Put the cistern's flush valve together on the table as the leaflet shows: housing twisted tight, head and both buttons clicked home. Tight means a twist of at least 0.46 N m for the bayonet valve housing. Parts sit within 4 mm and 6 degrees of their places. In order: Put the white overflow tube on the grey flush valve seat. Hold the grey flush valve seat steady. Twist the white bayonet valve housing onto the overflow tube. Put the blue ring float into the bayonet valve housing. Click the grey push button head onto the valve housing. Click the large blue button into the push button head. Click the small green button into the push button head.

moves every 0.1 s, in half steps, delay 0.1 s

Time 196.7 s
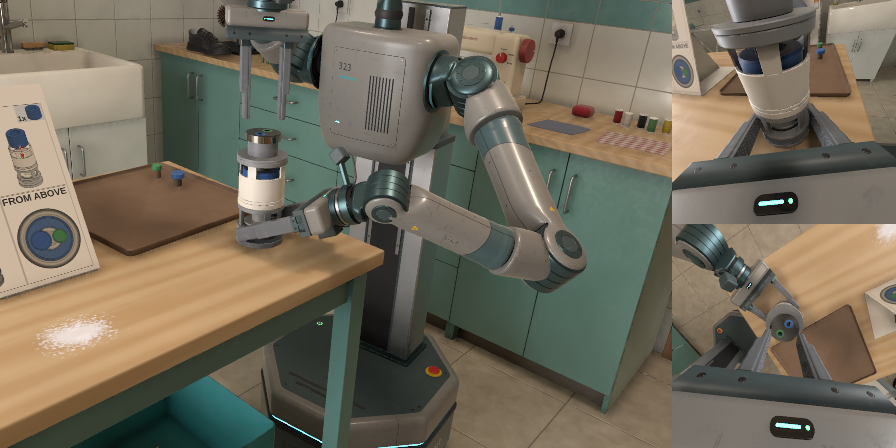C523 R471565516500600500403500477048e424493585 L469614509415541534538500593083e604615502

R451550610
R443558604
R435560598e422516572
R428560591
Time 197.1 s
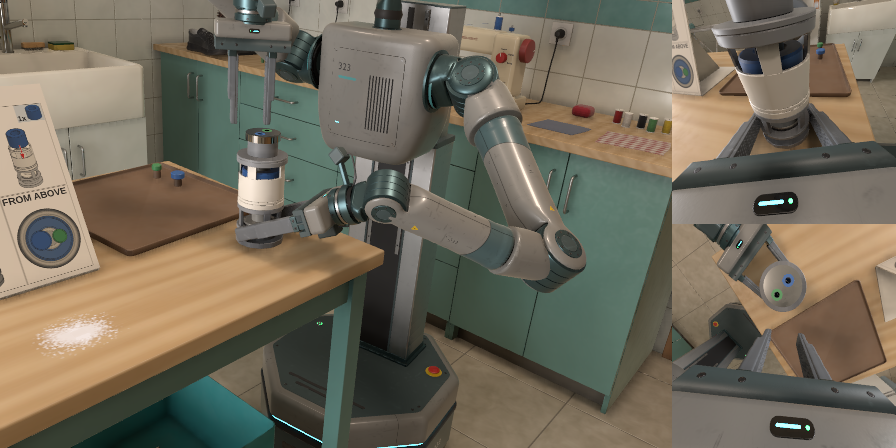C523 R462574531500600499403500477048e410494598 L469614509415541534538500593083e604615502

R420560585
R415560582
R411560579
R411560577e430544580
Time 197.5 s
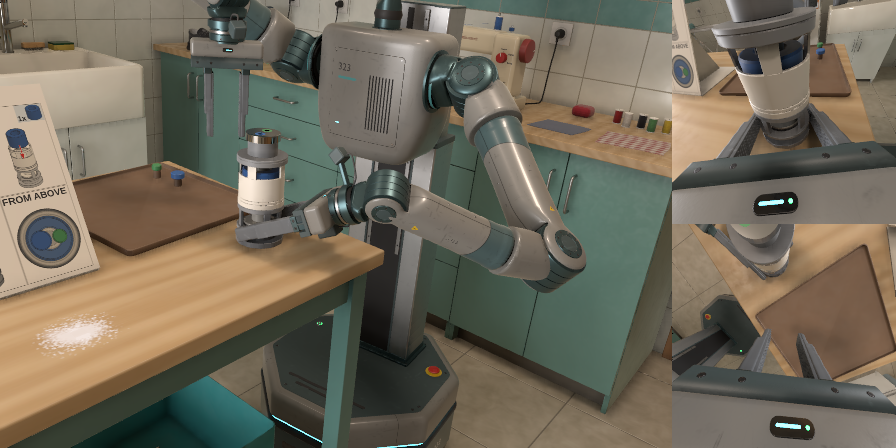C523 R446586546500600500403500477048e397500611 L469614509415541534538500593083e604615502

R411560577e436544582
R411560577e440548585
R411560577e443550587
R413562573
